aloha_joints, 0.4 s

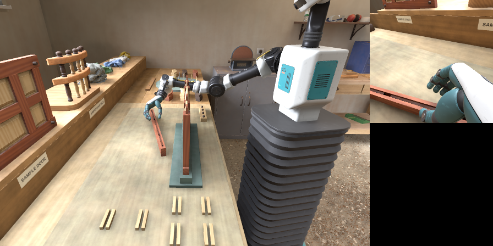R joints 51 27 45 68 -77 -12, 629 -320 95, -8 70 -71, 99 11 0, 40, tips 15 19 125, 21 74 126, 4 75 125, -13 75 122, -28 77 109. Torso joints 402. Base. Camera 657 787 598, -16 -88 -44, -98 18 1
[0.888, 0.465, 0.794, 1.186, -1.345, -0.203, 0.42, 0.015, 0.019, 0.125, 0.021, 0.074, 0.126, 0.004, 0.075, 0.125, -0.013, 0.075, 0.122, -0.028, 0.077, 0.109, 0.402, 0.000, 0.000, 0.000]

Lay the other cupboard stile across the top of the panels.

[0.863, 0.461, 0.768, 1.203, -1.293, -0.219, 0.42, 0.015, 0.020, 0.125, 0.021, 0.074, 0.126, 0.004, 0.075, 0.125, -0.013, 0.075, 0.122, -0.028, 0.077, 0.109, 0.402, 0.000, 0.000, 0.000]
